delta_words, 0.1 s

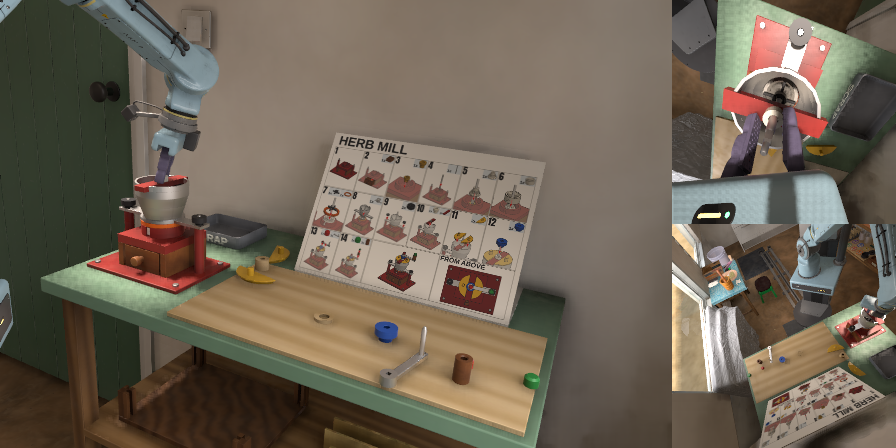R -308 243 1016, -27 96 -2, -7 0 100, 28. Base. Camera 429, 2 30 95, 100 -7 0

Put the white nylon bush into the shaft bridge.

R up 1 away 2 open 8 B500500500
